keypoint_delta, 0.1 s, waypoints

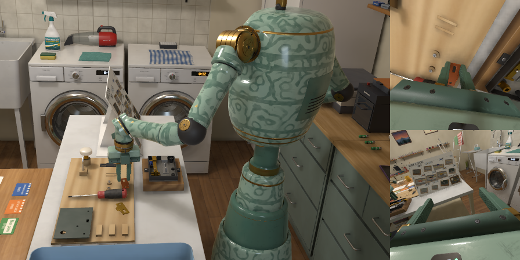R 246 714 2023, -98 14 10, 10 1 99, 110. L -209 872 1457, -1 100 0, 96 1 27, 23. Base. Camera 910, 3 41 91, 100 -6 0

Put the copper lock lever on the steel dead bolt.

R501499500 L515460511495499498506500502 B500500500
